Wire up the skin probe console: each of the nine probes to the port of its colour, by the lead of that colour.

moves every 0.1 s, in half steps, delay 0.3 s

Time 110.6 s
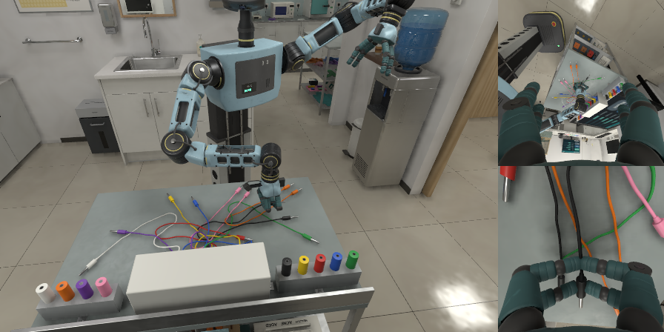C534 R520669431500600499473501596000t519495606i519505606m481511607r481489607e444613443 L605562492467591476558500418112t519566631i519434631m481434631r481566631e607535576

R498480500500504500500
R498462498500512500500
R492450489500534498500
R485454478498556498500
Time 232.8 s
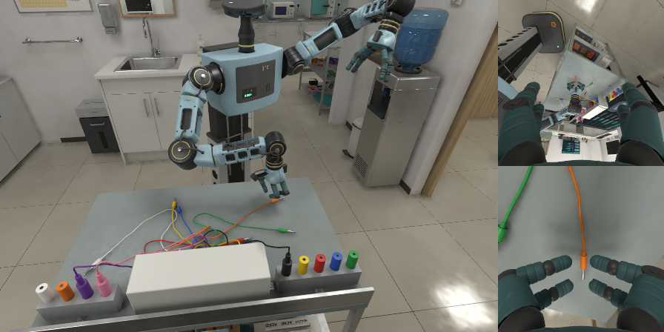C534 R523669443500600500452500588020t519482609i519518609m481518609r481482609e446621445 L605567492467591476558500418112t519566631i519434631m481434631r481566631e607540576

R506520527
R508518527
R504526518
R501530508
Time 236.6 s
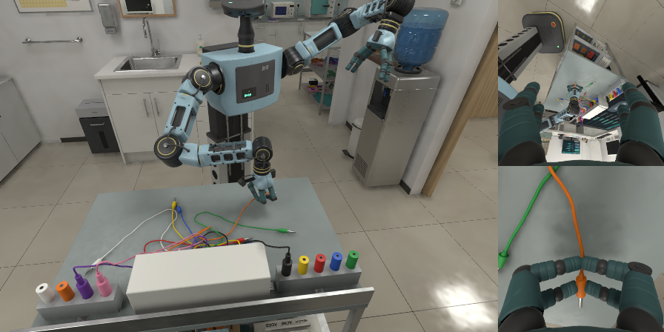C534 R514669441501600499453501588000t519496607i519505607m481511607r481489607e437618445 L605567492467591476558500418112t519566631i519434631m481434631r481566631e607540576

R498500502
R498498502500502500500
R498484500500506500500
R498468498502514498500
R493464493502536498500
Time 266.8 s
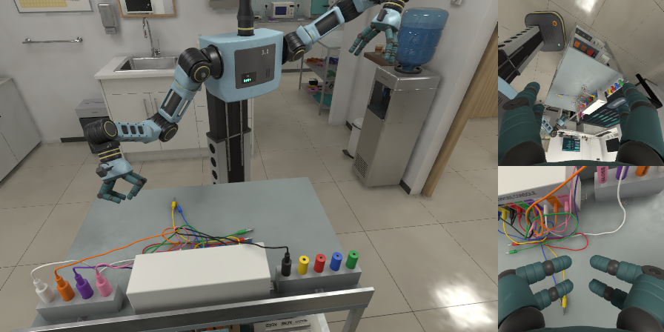C534 R414640408526591466404522486020t519482609i519518609m481518609r481482609e416619498 L605552491467591477558500418112t519566631i519434631m481434631r481566631e607525575

R561570623530504526500
R555572609526504525500
R537570576519502518500
R520564542514502510500
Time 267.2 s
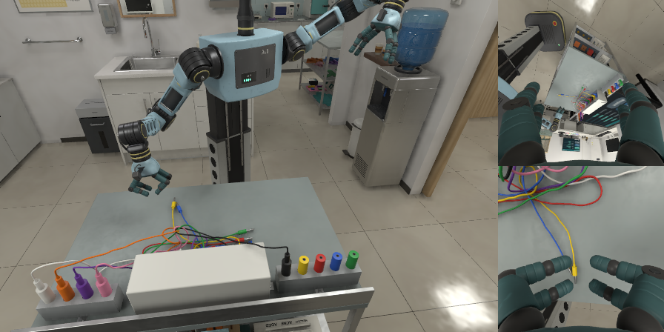C534 R424650428513598486401512491020t519482609i519518609m481518609r481482609e413616509 L605552492467591477558500418112t519566631i519434631m481434631r481566631e607525575

R506544517508500503500
hold
R498506502
hold
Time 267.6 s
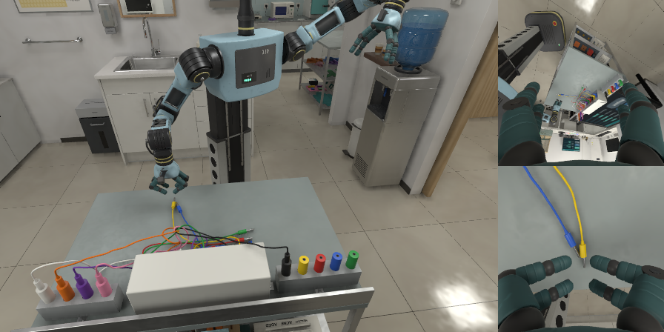C534 R431662442500600498400500494020t519482609i519518609m481518609r481482609e415615518 L605552492467591477558500418112t519566631i519434631m481434631r481566631e607525575

hold
hold
hold
R498500500
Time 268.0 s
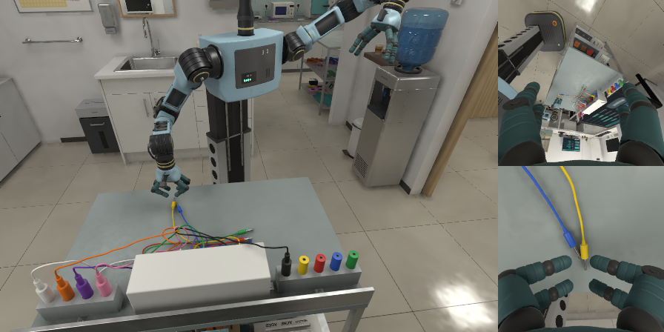C534 R432665443500600500400500494020t519482609i519518609m481518609r481482609e416615518 L605552491467591477558500418112t519566631i519434631m481434631r481566631e607525575

hold
R498500500
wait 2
R494512515500496500500
R490526528500492500500
R485546536500490500500
R485560536498490500500
R490562528
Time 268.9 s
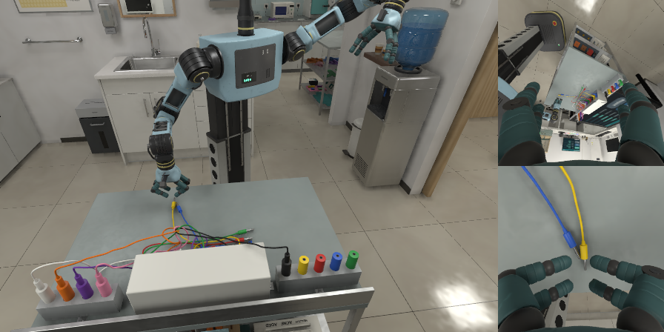C534 R431666444500600500400500493020t519482609i519518609m481518609r481482609e416615519 L605552491467591477558500418112t519566631i519434631m481434631r481566631e607525575

R494554515
R499540506500498500500e500500500
R500528500
R501514494
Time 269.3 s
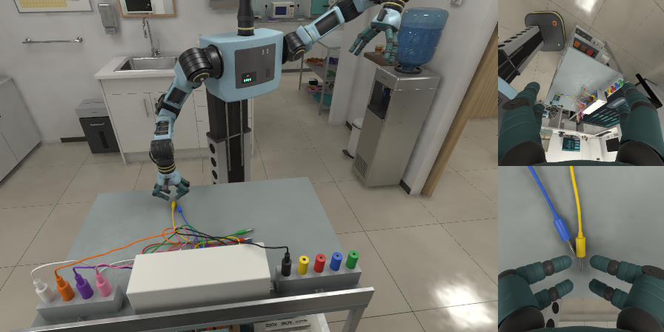C534 R429674449500600500401500488020t519482609i519518609m481518609r481482609e417613524 L605552492467591476558500418112t519566631i519434631m481434631r481566631e607525575

R502506486
R502500473
R503500465
R502500459
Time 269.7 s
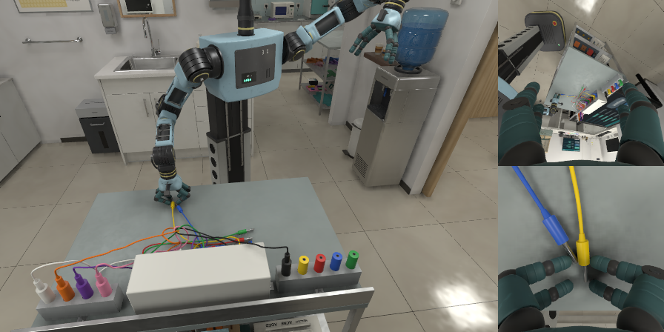C534 R429680449500600500401500487020t519482609i519518609m481518609r481482609e417614523 L605552491467591477558500418112t519566631i519434631m481434631r481566631e607525575

R504500457
R504502459
R505504465
R503504477
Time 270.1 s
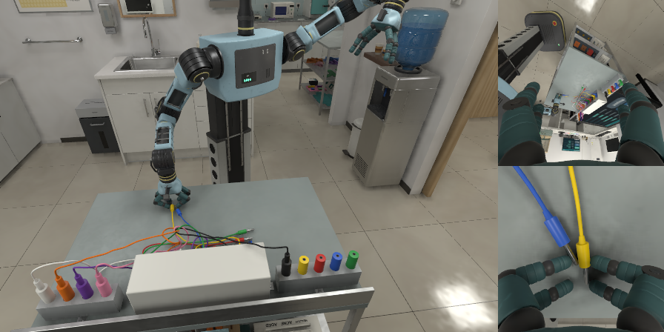C534 R430680443500600500401500487020t519482609i519518609m481518609r481482609e417616516 L605552492467591476558500418112t519566631i519434631m481434631r481566631e607525575

R500504488
hold
Ri500500501
Rt500500501
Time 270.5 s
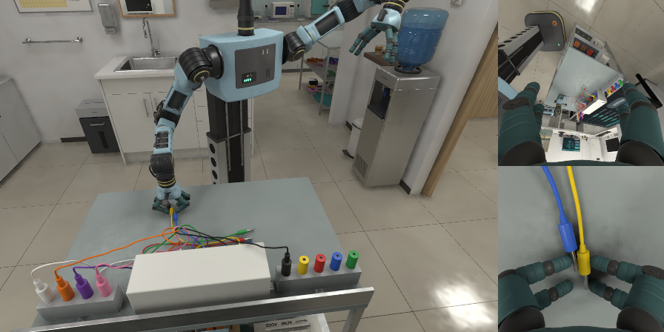C534 R431680437500600500401500487020t519482609i519518609m481518609r481482609e417618512 L605552492467591476558500418112t519566631i519434631m481434631r481566631e607525575

hold
Ri500495501m500496501r500505501
Rr500505500
Ri500500501m500495500
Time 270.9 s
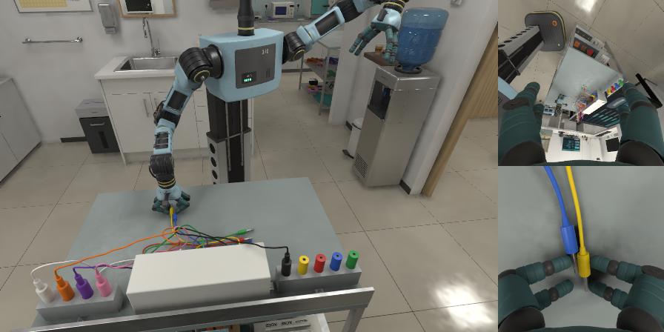C534 R431680437500600500401500487020t519482609i519518609m481517609r481482609e417618512 L605552492467591476558500418112t519566631i519434631m481434631r481566631e607525575

Ri500502500m500495500r500505500
Rm500499500r500505500
Rm500501500r500505500
Rr500505500
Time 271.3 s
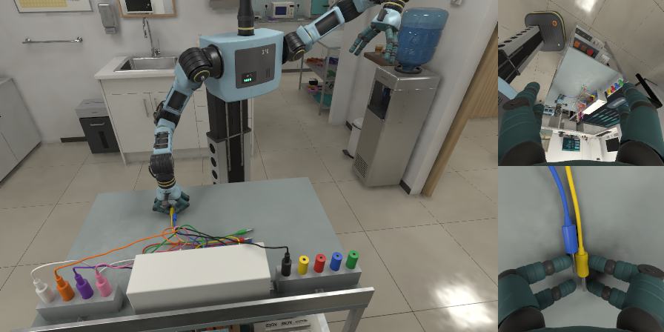C534 R431680437500600500401500487017t519482609i519515609m481514609r481487609e417618512 L605552492467591476558500418112t519566631i519434631m481434631r481566631e607525575

Rt500499500r500505500
Rt500501500i500499500m500499500r500500499
Rt500508495i500489493m500488492r500509492
Rt500514489i500480483m500480482r500517482
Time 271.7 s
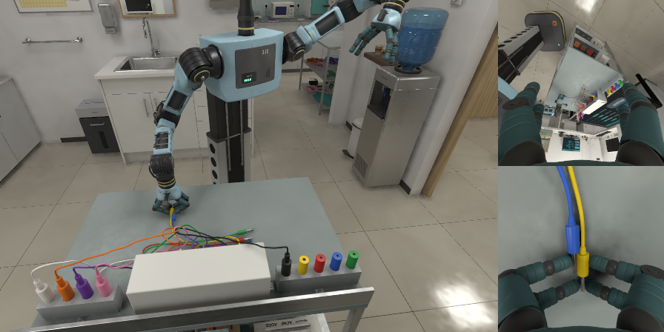C534 R431680437500600500401500487018t519482609i519517609m481513609r481491609e417618512 L605552492467591476558500418112t519566631i519434631m481434631r481566631e607525575

Rt500517485i500476476m500476475r500521475
R497502510t500515488i500478479m500479479r500520479
R495504525i500481483m500481481
R494504541i500483488
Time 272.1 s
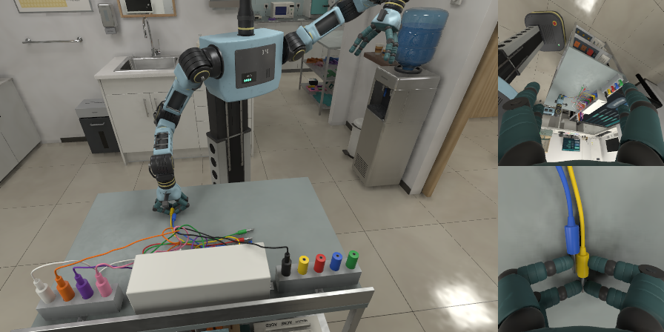C534 R431681437500600500401500487012t519485607i519513607m481510607r481495607e417618512 L605552492467591476558500418112t519566631i519434631m481434631r481566631e607525575

R491504554i500485491m500480479
R490502560
R488502562
R490504560
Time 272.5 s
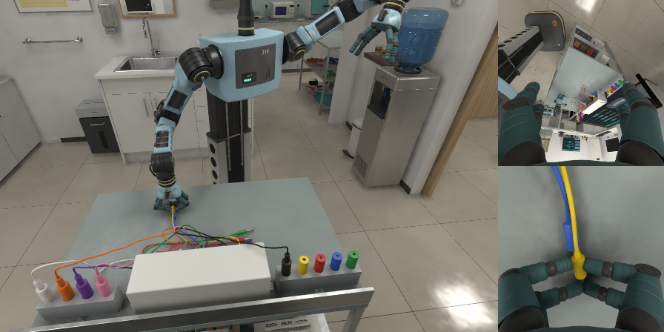C534 R430680440500600499401500487006t519486606i519509603m481509606r481496606e417617517 L605552491467591477558500418112t519566631i519434631m481434631r481566631e607525575

R491506554i500483487m500481478r500520477
R494502541t500510491i500482484m500481478
Ri500482483r500520477
hold
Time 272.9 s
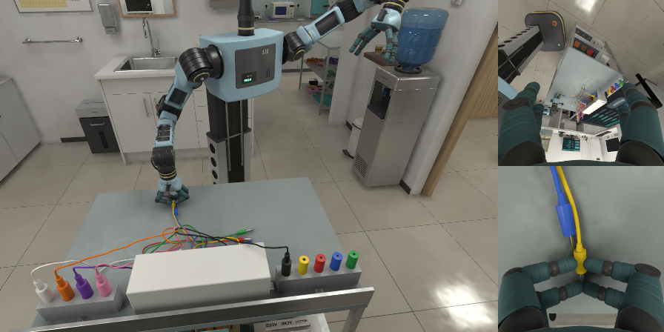C534 R429680449500600499401500487004t519490605i519510606m481508607r481495607e418614524 L605552492467591476558500418112t519566631i519434631m481434631r481566631e607525575

hold
hold
hold
hold
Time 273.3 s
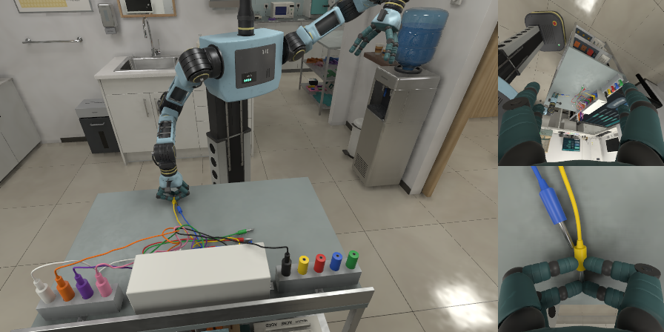C534 R429680453500600499401500487004t519490605i519510606m481508607r481495607e418612528 L605552492467591476558500418112t519566631i519434631m481434631r481566631e607525575

hold
Rt500508493i500486488m500484483r500517482
Rt500503498i500495497m500494495r500507495
Rt500499500i500501500m500501500r500499500
Rt500497500i500503500m500503500r500497500
Rt500495500i500505500m500505500r500494500
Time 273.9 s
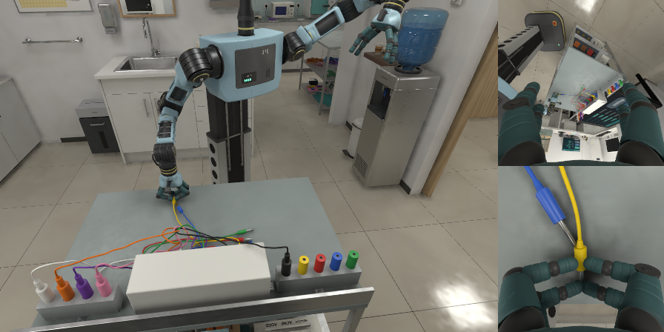C534 R429680454500600500401500487005t519490605i519510606m481508607r481495607e418612528 L605552492467591476558500418112t519566631i519434631m481434631r481566631e607525575

Rt500493502i500507502m500510501r500487501
Rt500493502i500508503m500510502r500488501
Rt500498502i500504503m500506502r500492501
Ri500501502r500497501
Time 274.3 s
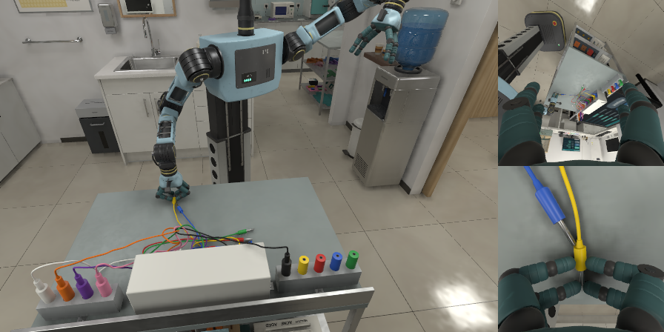C534 R429680454500600500401500487012t519485606i519514606m481511607r481491607e418612528 L605552492467591476558500418112t519566631i519434631m481434631r481566631e607525575

Rt500501501m500500501
R498496502
R498480502e490492501
R498456500
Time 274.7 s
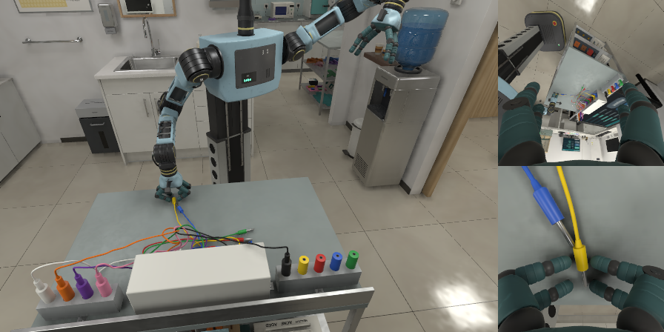C534 R428680454500600500401500487020t519482608i519519609m481518609r481482609e418612528 L605552492467591476558500418112t519566631i519434631m481434631r481566631e607525575

R499422496
R499400492
R501408490
R501436490
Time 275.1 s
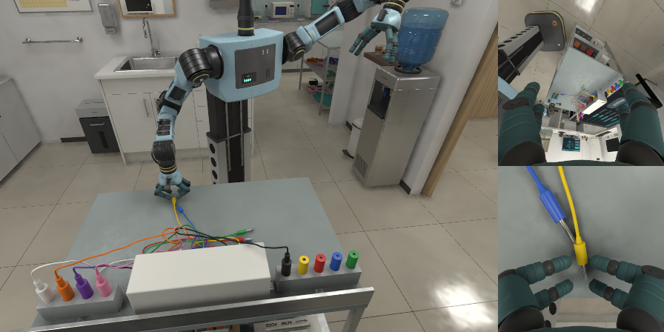C534 R428676454500600500401500487020t519482609i519518609m481518609r481482609e417611529 L605552491467591477558500418112t519566631i519434631m481434631r481566631e607525575

R501482492
R499516496
R500526500
hold
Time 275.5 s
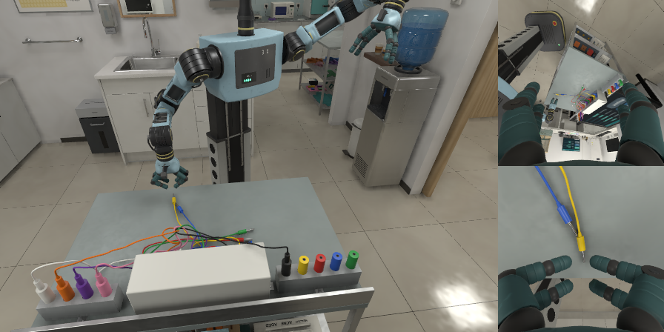C534 R429662452500600500401500487020t519482609i519518609m481518609r481482609e415610527 L605552492467591476558500418112t519566631i519434631m481434631r481566631e607525575

hold
hold
hold
R494512513500496500500
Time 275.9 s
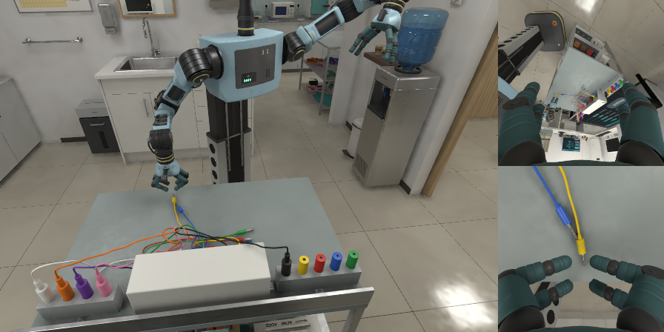C534 R429665452500600500401500487020t519482609i519518609m481518609r481482609e415610527 L605552492467591476558500418112t519566631i519434631m481434631r481566631e607525575

R487528526500492500500
R481546541500488500500e522488541
R478556547500488500500e531490546
R483556539498490500500
R489552524
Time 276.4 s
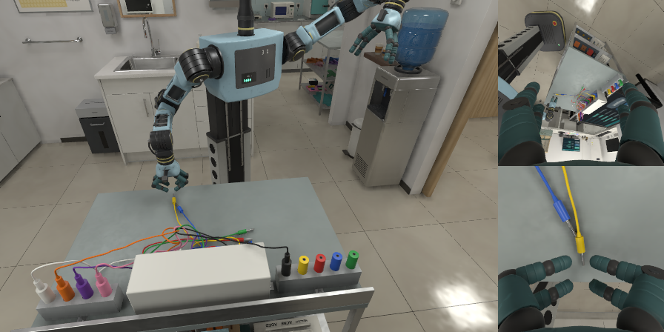C534 R427669455500600500401500483020t519482609i519518609m481518609r481482609e416609530 L605552491467591477558500418112t519566631i519434631m481434631r481566631e607525575

R495540511
R498528502
R498516500
hold
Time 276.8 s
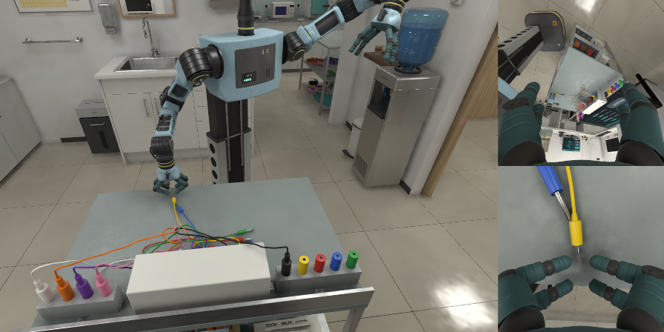C534 R425677460500600500402500479020t519482609i519518609m481518609r481482609e420608535 L605552492467591476558500418112t519566631i519434631m481434631r481566631e607525575

hold
hold
Rt500505500i500495500m500495500r500505500
hold
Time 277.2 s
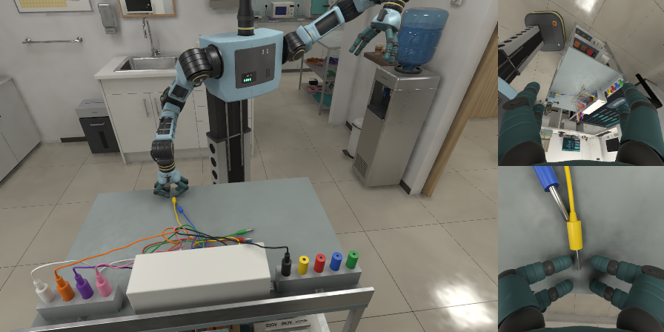C534 R425680460500600499402500479020t519482609i519518609m481518609r481482609e420609535 L605552492467591476558500418112t519566631i519434631m481434631r481566631e607525575

Rt500505500i500495500m500495500r500505500
Rt500505500i500495500m500495500r500505500
Rt500505500i500495500m500495500r500505500
Rt500505500i500495500m500495500r500505500
Rt500505500i500495500m500495500r500505500
